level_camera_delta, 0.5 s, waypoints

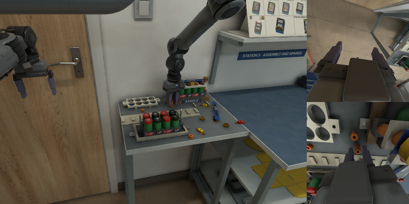R 108 474 836, 0 100 0, 88 0 48, 29. L -436 334 641, 0 100 0, 95 0 30, 94. Base. Camera 507, 1 49 87, 100 -2 0

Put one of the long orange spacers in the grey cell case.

R500500500500500500471 L500500501 B500499500
